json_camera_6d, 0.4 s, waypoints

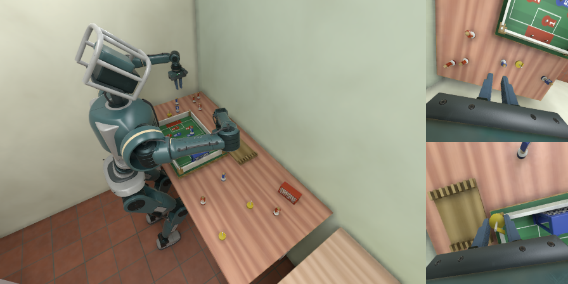R 64 24 1155, 11 83 55, -86 36 -37, 31. L -238 -384 1374, 0 70 71, -81 42 -42, 19. Base. Camera 925, 1 -70 -72
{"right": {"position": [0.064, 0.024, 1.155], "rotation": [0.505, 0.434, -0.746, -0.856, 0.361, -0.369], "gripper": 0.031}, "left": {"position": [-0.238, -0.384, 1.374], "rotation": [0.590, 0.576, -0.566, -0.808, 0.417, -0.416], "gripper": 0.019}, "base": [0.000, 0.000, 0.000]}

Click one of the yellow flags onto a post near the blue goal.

{"right": {"position": [0.064, 0.023, 1.155], "rotation": [0.509, 0.432, -0.744, -0.854, 0.365, -0.371], "gripper": 0.046}, "left": {"position": [-0.239, -0.384, 1.375], "rotation": [0.589, 0.576, -0.566, -0.808, 0.417, -0.416], "gripper": 0.019}, "base": [0.000, -0.001, 0.000]}
